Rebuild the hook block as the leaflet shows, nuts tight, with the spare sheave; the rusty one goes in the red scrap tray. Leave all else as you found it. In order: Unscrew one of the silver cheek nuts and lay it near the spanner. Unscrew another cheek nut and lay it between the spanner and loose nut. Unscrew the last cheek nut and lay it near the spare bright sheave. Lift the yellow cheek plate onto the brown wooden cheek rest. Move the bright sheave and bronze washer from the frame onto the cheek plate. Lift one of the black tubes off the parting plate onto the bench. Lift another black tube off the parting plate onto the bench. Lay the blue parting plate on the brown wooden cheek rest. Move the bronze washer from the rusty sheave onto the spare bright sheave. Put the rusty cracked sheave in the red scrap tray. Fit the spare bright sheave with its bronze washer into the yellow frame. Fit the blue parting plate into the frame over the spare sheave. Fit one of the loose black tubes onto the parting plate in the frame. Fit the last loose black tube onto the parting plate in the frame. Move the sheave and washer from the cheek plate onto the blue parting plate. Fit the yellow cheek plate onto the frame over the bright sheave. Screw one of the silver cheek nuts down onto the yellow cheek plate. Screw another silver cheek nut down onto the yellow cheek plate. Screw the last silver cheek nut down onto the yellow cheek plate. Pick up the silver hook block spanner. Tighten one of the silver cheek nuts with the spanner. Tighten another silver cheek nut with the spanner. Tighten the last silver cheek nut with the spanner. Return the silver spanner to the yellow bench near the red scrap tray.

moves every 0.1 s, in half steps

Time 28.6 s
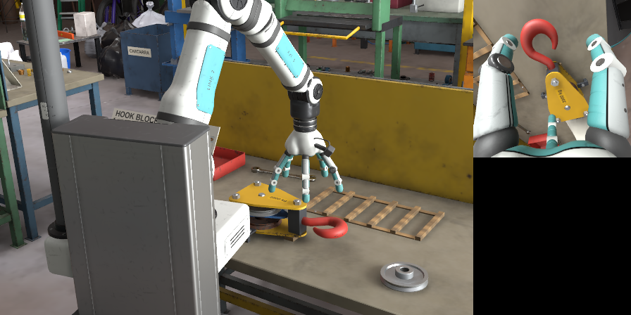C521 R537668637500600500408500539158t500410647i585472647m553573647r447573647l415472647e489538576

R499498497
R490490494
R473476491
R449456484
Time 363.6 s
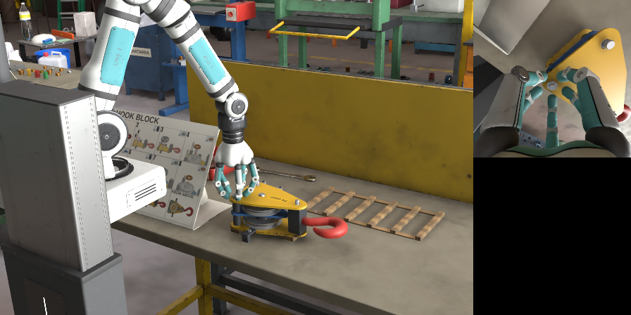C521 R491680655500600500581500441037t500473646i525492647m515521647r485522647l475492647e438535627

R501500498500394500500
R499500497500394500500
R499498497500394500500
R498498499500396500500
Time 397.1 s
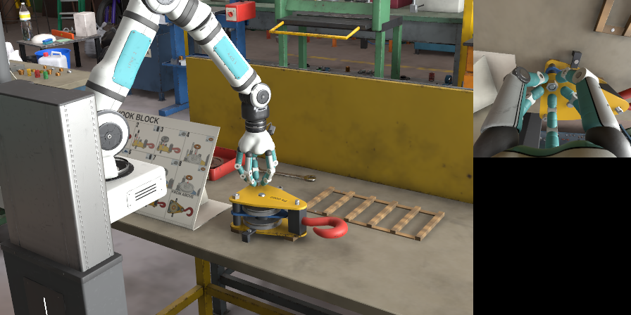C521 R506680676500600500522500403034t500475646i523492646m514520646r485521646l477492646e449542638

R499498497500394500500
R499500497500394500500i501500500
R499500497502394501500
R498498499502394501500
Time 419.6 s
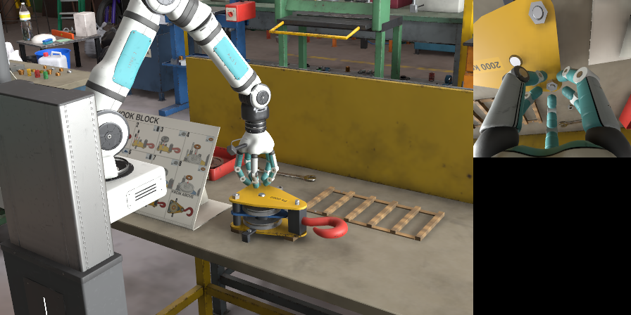C521 R506681676500600500515500599038t500473647i525492647m516522647r484522647l475492647e449542639

R499480497t500503500i498501500m498498500r502498500l502501500
R500460500t500503499i496502498m497496498r503496498l505501498
R503454507500494500500t500507497i490503495m493491495r507492495l510503495
R508462521500484500500t500501499i498501499m499498499r501498499l502501499
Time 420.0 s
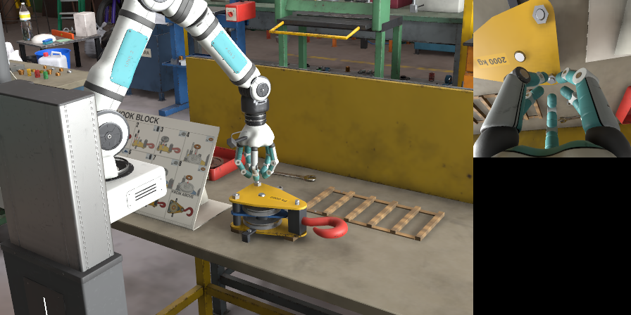C521 R506674677500600500513500599029t500477646i521493645m513518645r487518645l479493645e446540637

R518480544500468500500t500499501i502499502m501502502r499502502l498499502
R526498565500456500500t500498502m503504503
R532518580500446500500l497499501
R535530586500440500500i501500500l499500500
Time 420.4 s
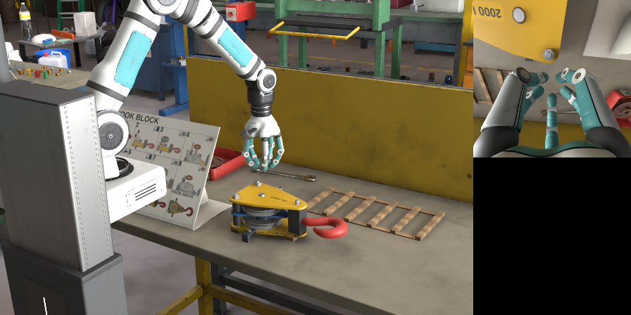C521 R512673690500600499483500599031t500476647i523493647m514519647r486519647l478492647e450544643

R536540587502438501500
R535544586503440499500
R532550582503442499500
R532556580501444498500
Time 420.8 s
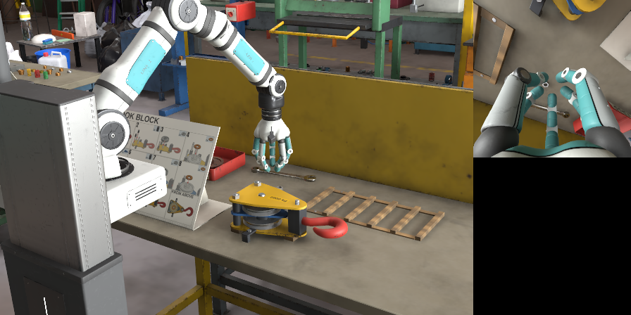C521 R519683709499600499441500581032t500476647i523493646m514519647r486519647l477493646e460557656

R527560568501452498500
R521558555503462499500
R513548533503476499500
R507536516503488499500
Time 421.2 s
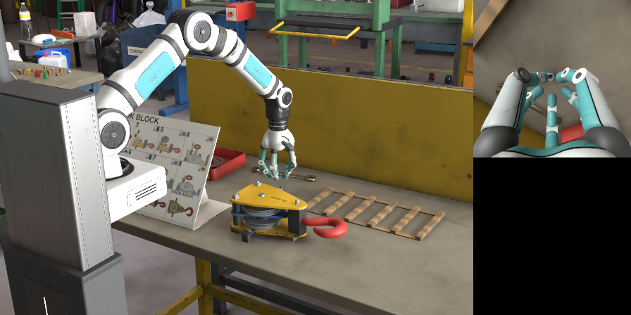C521 R524696721499600499421500561032t500476647i523493646m514519647r486519647l477493646e466571665

R504518505
hold
R501498498501500498500
hold
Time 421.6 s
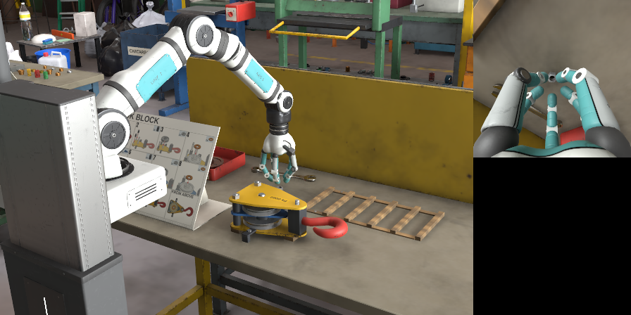C521 R525698722500600500419500559032t500476647i523493646m514519647r486519647l477493646e467573666

hold
R499518497
R500534496
R500536496
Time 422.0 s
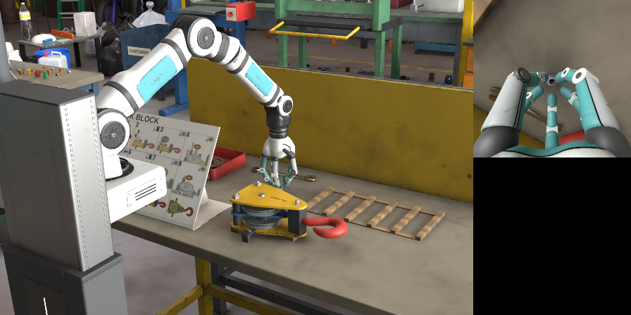C521 R524702722500600500419500559032t500476647i523493646m514519647r486519647l477493646e468575667

R501526498
R498514499
hold
hold
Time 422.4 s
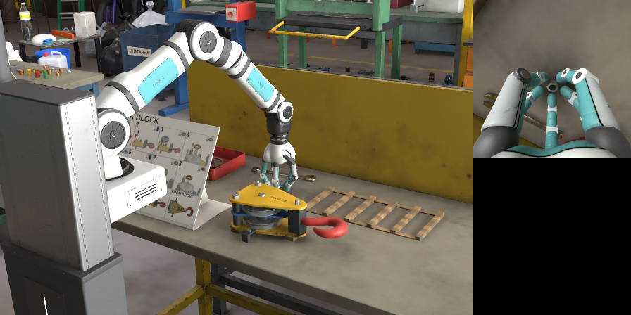C521 R525706722500600500419500559031t500476647i523493646m514519647r486519647l477493646e468577668

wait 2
Rt500504500i497501500m498497500r502497500l503501500
Rt500505500i496501500m497496500r503495500l504501500
Rt500505500i496501500m497495500l505502500
Rt500505500i495501500m497496500r503496500l505502500
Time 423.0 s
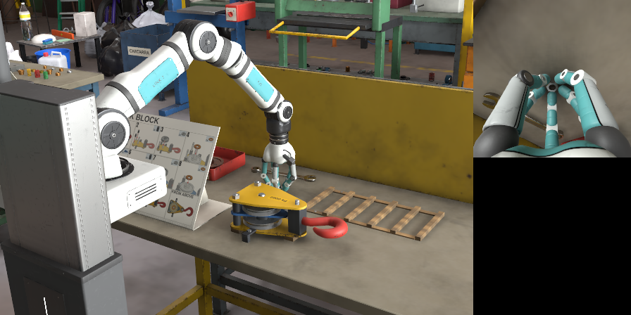C521 R525706722500600500419500559022t500481647i519494646m511515647r489515647l481494647e468577668

Ri495501500
Rt500505498i493502497m495494497r505494497l507502497
Rt500509495i488504493m491488492r508489492l512504493
Rr508489492
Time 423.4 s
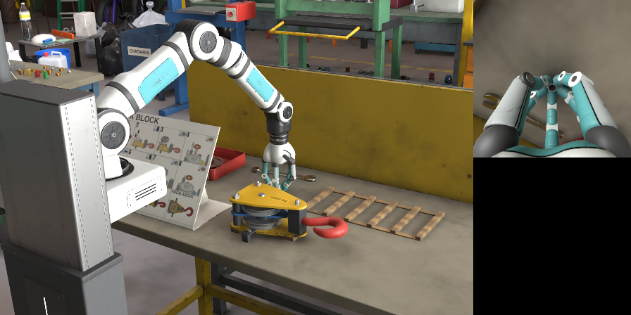C521 R525706722500600500420500559015t500484646i516494646m509513646r491512646l485495645e468577668

Rt500507496i492503495m494491494r506492494l508503495
Rt500505497i494503496m496493495r504495496l505502497
Ri495503497m497494496r503496497l504501498
Ri494503497m496493496r504495497
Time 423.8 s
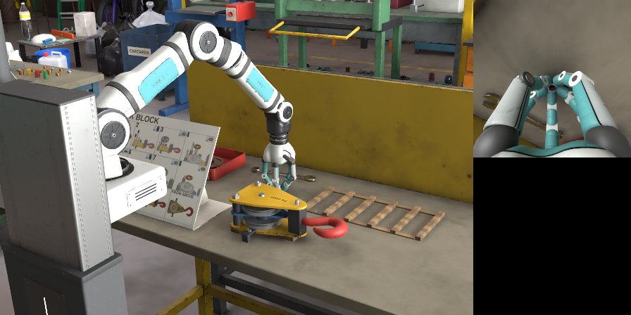C521 R525706722500600500420500559016t500484646i516495646m509514646r491513645l485495645e468577668

Rt500507497i492503496m495491495r505493496l507502496
R499488497t500508496i490504495m494489494r506492495l508503495
R499470497
R502448489500498500500t500507496l508503496
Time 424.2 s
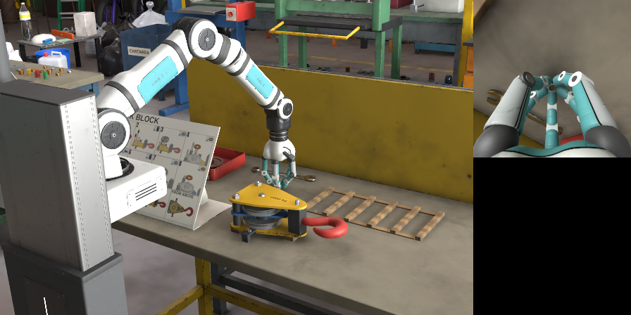C521 R525702722500600500419500559015t500484646i516495646m509513646r491512645l486496645e468575667

R503434472500494500500i491503495m495490494l507502496
R505428445500488500500
R506430415500480500500i492503495r505493496l506502497
R509438396500476500500i491504495m495489494r506493496l507502497
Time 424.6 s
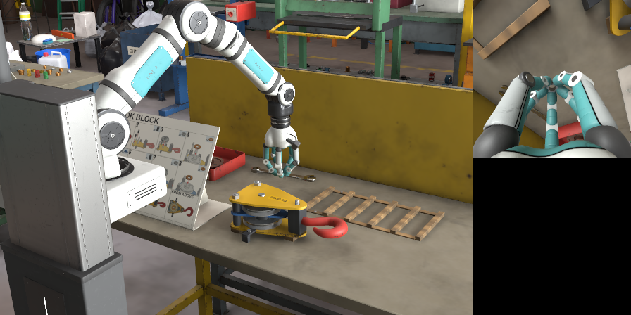C521 R526687708500600501413500550015t500484646i516494645m509513646r491512646l486495645e464563659

R510448387499474502500i492504495m495490494
R510458382497474501500t500508495i490505494m494488493r507491494l509503495
R509466380498472499500t500509495i489505493m493487492r507490493l510503494
R509472380500472500500t500510494i487505492m493486491r508489492l511504493
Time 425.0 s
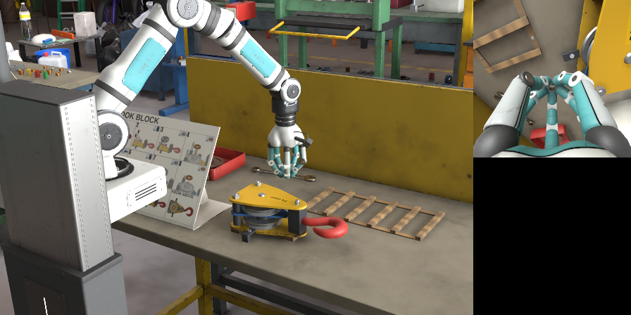C521 R528679683500600501405500531015t500485646i516494645m509513646r491512646l486496645e461552644

R510476378499472502500t500511494m492485490l512504493
R510480378497472501500i485506491m491484490r509488492
R510484378498472499500l512504493
R510490387500474500500i485507491
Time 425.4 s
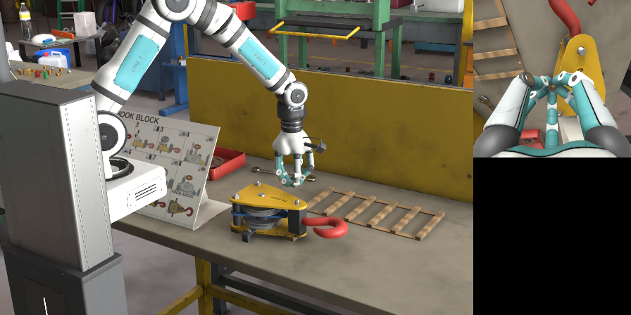C521 R530675657500600501401500511015t500485646i516494645m509513646r492512645l486496645e459546632

R508496397499476502500t500512494
R506502420497482501500t500510495i488506493m493486492r507490494l509503495
R502508445498488499500t500511494i487507492m492485490r508489493l511503494
R501508471498494499500t500509495i489506494m494487492r506491494l509502496
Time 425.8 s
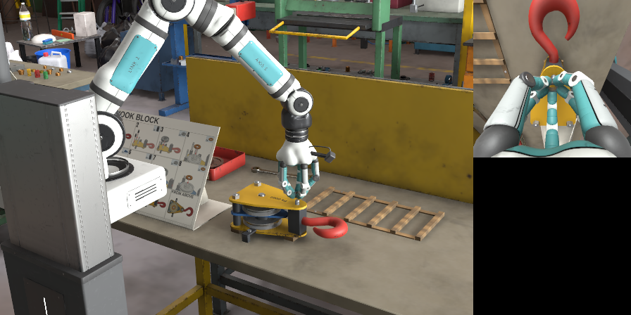C521 R532676642500600500400500499015t500485646i516494645m510513646r491512646l486496645e459544625

Rt500507497i492505496m496489494r504493496l505501498
R498500499m496490494r504494496
Rt500506496
Rt500506497i493504496m497491495r503496497l504501498
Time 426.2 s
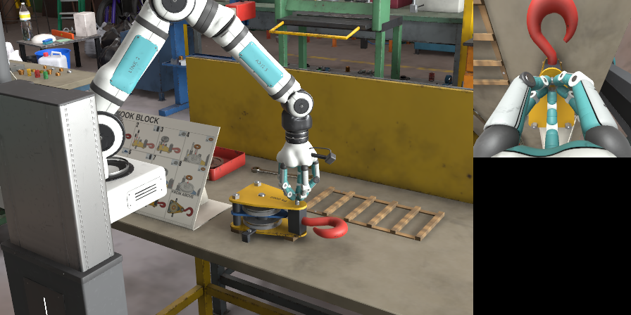C521 R532677642500600500400500499015t500484646i516494646m510513646r491512646l486495646e459545625

Rt500505497i494504497m497492496r503496498l503501499
Rt500506497i493504496m497491495r503496497l503501498
Rm496491495r504495497l504502498
Rl505502497
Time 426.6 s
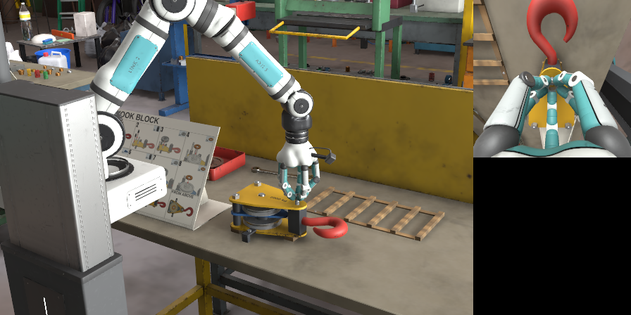C521 R532677642500600500400500499016t500484646i516494646m510513646r491512646l485495646e459545625

Rt500507496i492504495m496490494
Rr505494496l506502497
R499502497501498498500t500508496i491505495m495489494
R499506497i490505494m495488493r506492495l508502496
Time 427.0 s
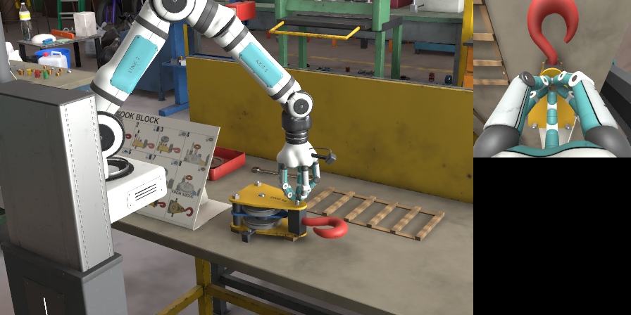C521 R532677641500600500400500498016t500484646i516494645m510513646r491512646l485495645e459545625

R497508498t500509495i489505493m494487492r506491494l509502495
R497508498
R498508499
R498506499t500510494i488506493m493486491r507491494l509503495
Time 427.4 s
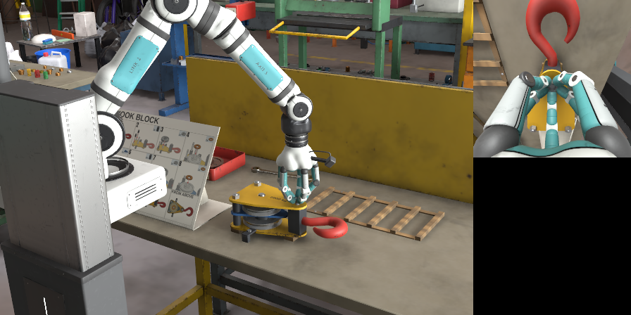C521 R532679641500600500400500498015t500484646i515494645m510513646r491512646l486495645e460545625

R498504499t500511494i487506493m493485491r508490493l511503494
Rt500512494i486506492m492484490r509489492l512504493
Rl513504493
Rt500512493m492483489
Rt500511493i487506492m493484490l511503493
R499500497500502500500t500510494i488506493m494485491r508490493l510503494
R499500497500506500500
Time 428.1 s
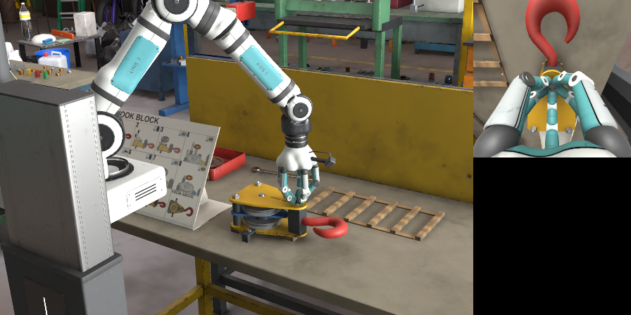C521 R532680642500600500400500499015t500485646i515495645m509513646r491512646l486496645e461545625

R499500497502510501500t500511494i487506492m493484490r508489493l511503494
R499500497502522501500m492483489r509489492l512503493
R499500497500554500500
R499500497500586500500
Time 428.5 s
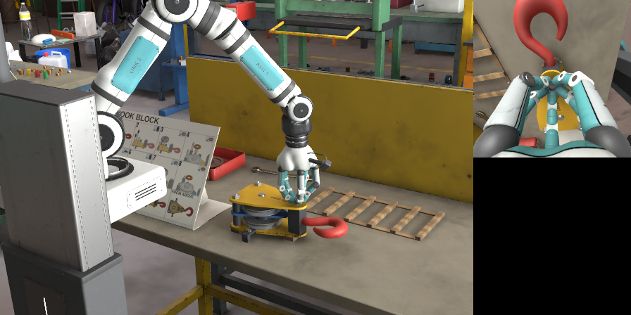C521 R532680642500600500404500528015t500485646i515494645m509513646r491512646l486496645e461546625

R497500498500602500500
R498500496500606500500
R499502497500606500500
R498500499500606500500
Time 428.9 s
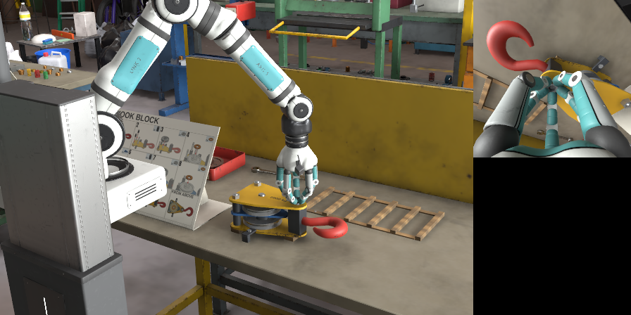C521 R532680641500600500452500588015t500485646i515494645m509513646r492512646l486496645e461546625

R497500498500606500500
R497502498500606500500
R498500499500606500500
R498500499500606500500i487507493m493483490r508488493l511502494
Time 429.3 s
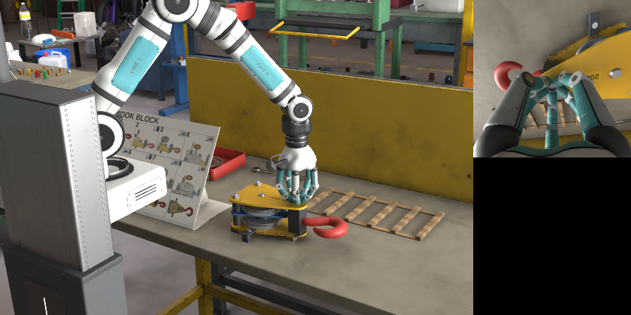C521 R532680641500600500528500596015t500485646i515494645m510513646r492512646l486496645e461546625

R498502499500606500500
R498502499500606500500
R497502498501606498500
R497502498501604498500i488507493m493484491r507490493
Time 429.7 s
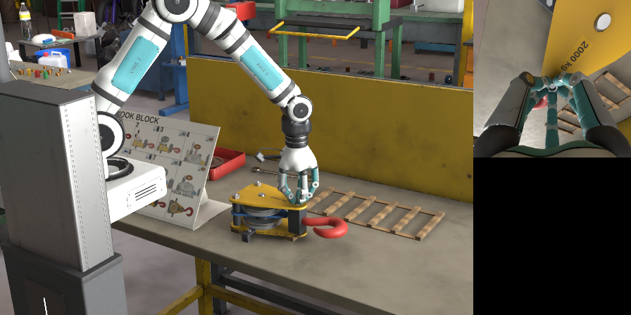C521 R532680641501600500588499548015t500485646i516494645m510512646r492512646l486496645e461546625

R498502499502604501500t501510494m493485491r506490493l510502495
R498502499502606501500
R498502499500606500500i489507494r506491494l509501496
R498502499500606500500t501511494i487507492m493485490r507490494l510502495
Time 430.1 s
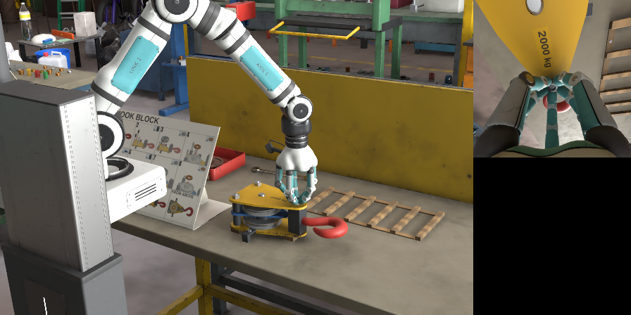C521 R532680641500600500596500472015t500484646i516494645m510512646r491512646l486495645e461546625

R498502499500606500500
R498502499500606500500
R498502499500606500500
R498502499500606500500
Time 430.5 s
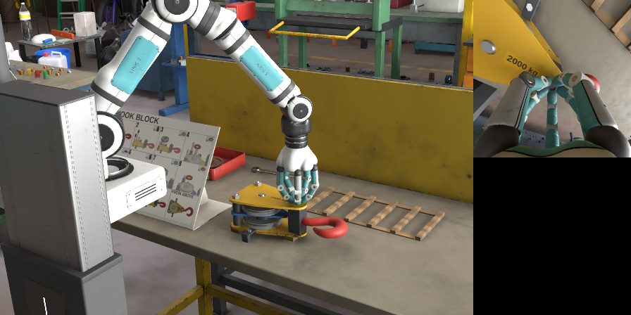C521 R532680641500600500548500412015t500484646i516494645m510512646r491512646l486495645e461546625

R498502499500606500500
R498502499500604500500
R498502499500604500500
R498502499500606500500
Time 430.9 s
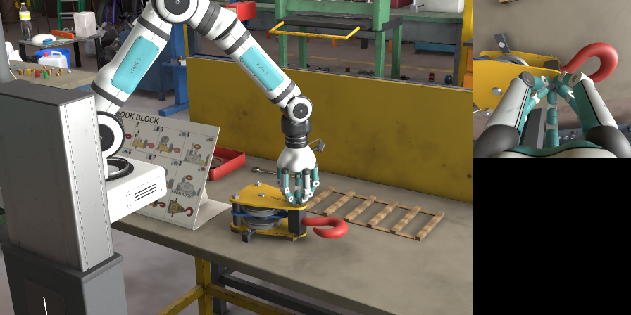C521 R532680641500600500472500404015t500484646i516494645m510512646r491512646l486495645e461546625

R499502497500606500500
R499502497500606500500
R499502497500606500500
R499502497500578500500
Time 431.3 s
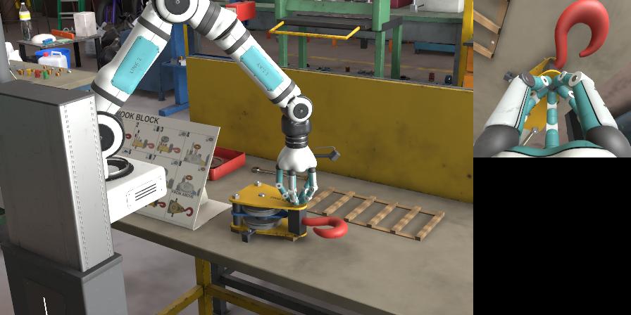C521 R532680641500600500413500450015t500484646i516495645m509512646r491512646l486495645e461546625

R499502497500536500500
hold
hold
R499500497t500508496i491505495m496489494r505493495l507502496
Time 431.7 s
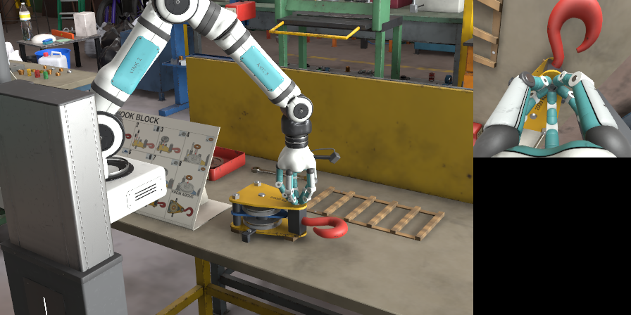C521 R532680641500600500409500458015t500484646i516495645m509512646r491512646l486495645e461546625

R499500497500494500500t500502499i497501499m499497499r502498499l502500499
R499498497500488500500t500499500i501500500m500501500r500501500l499500500
R499498497500476500500
R499500497501444498500t500499500i501500500m501500500r500501500
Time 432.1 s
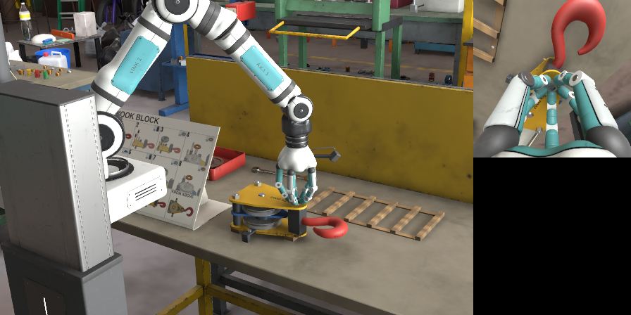C521 R532680641500600500416500446018t500483646i517494645m509514646r490513647l484494646e461546625

R498500499501412498500i501500500m501500500l499500500
R498498499500398500500t500497500i503499500m503502500r499503500l497499500
R498498499500394500500t500493500i507498501m505506500r495508500l492498500
R499498497500394500500t500492500i507498501m505507500r494509499l490497500
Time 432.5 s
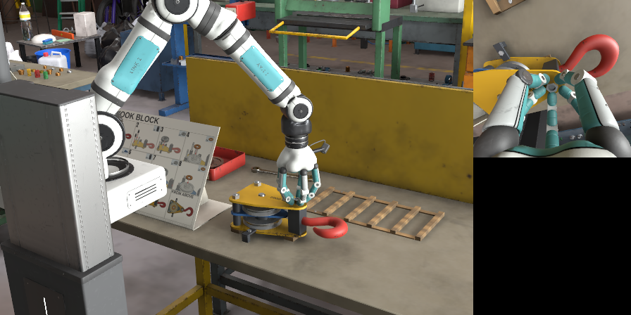C521 R532680641500600500476500403028t500478646i521493646m513517646r487517646l480493646e461546625

R498498499500394500500r496506500l493498500
R498498499500394500500
R498498499500394500500
R498498499500396500500i501500500
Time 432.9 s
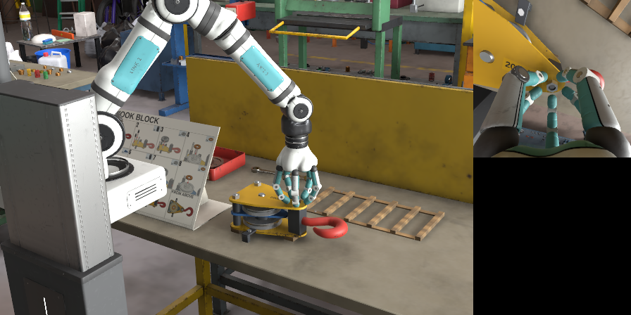C521 R532680641500600500552500415037t500474646i524492646m516521646r484522646l474491646e461546625

R498498499500396500500
R498500499500394500500
R498500499500394500500
R498498499500394500500
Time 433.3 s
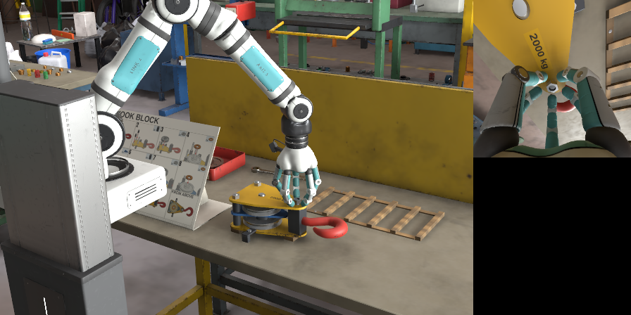C521 R532680641500600500597500476037t500474646i525492646m516522646r484522646l474491646e461546625

R498498499500394500500
R498498499500396500500
R498498499500396500500
R498498499500394500500
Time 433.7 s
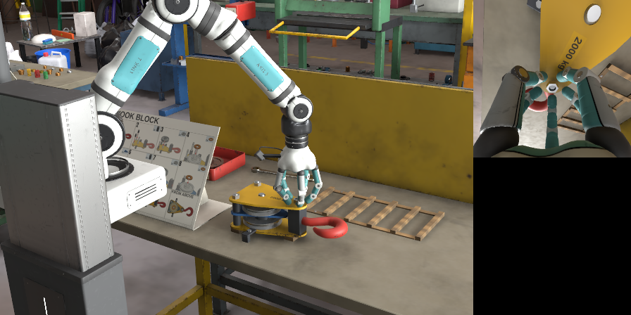C521 R532680641500600500586500552037t500474646i525492646m516522646r484522646l474491646e461546625

R498498499500394500500
R498500499500394500500
R498500499500394500500
R498498499500396500500
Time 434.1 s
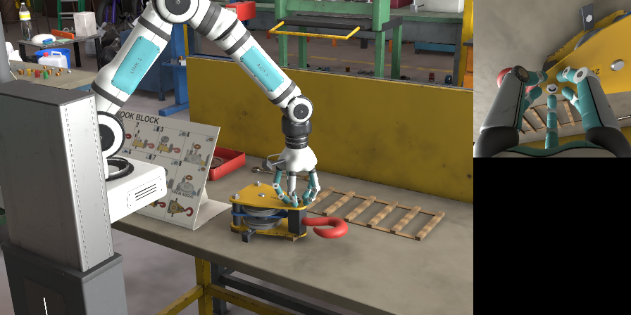C521 R532680641500600500524500597037t500474646i525492646m516522646r484522646l474491646e461546625

R498498499500396500500
R498498499501394498500
R498498499501394498500
R499498497500394500500
